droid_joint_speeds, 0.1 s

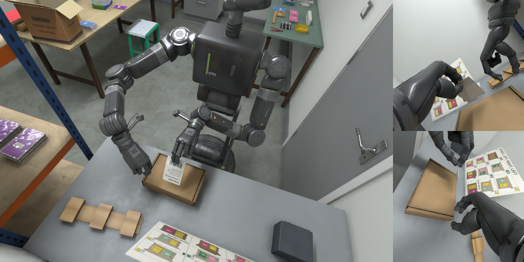R joints 66 40 -61 80 90 -66 -42, 551 -168 936, 6 -1 -100, 32 95 1, 30, tips 15 24 125, 23 69 126, 6 69 125, -10 40 66, -21 39 60. L joints 29 4 -58 111 -45 -74 57, 496 -41 999, 74 -1 -67, -67 2 -74, 0, tips 15 -43 122, 23 -55 125, 6 -55 125, -10 -43 56, -22 -42 51. Torso joints 323. Base. Camera 856 117 1689, -60 -15 -79, -34 94 8

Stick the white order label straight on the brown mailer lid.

[0.00, 0.00, 0.00, 0.00, 0.00, 0.00, 0.00, 0.69, 0.000, 0.000, 0.000, 0.000, 0.000, 0.000, 0.000, 0.000, 0.000, 0.000, 0.000, 0.000, 0.000, 0.000, 0.000, -0.08, -0.02, 0.00, -0.31, -0.23, 0.20, 0.33, 1.00, -0.012, -0.016, -0.007, 0.000, 0.000, 0.000, 0.000, 0.000, 0.000, 0.000, 0.000, 0.000, 0.000, 0.000, 0.000, 0.000, 0.000, 0.000, 0.00]
